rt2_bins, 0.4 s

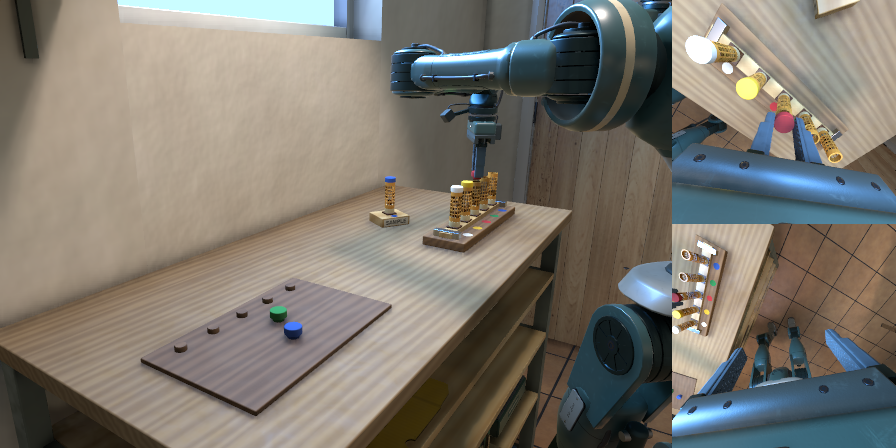R 399 -121 377, 0 0 -100, 0 -100 0, 110. L 514 190 146, 1 0 -100, 98 -18 1, 26. Base. Camera -690 648 392, 95 -9 -29, -10 -100 0

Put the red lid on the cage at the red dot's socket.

0 128 128 128 128 128 128 0 128 128 122 128 128 128 199 128 128 128
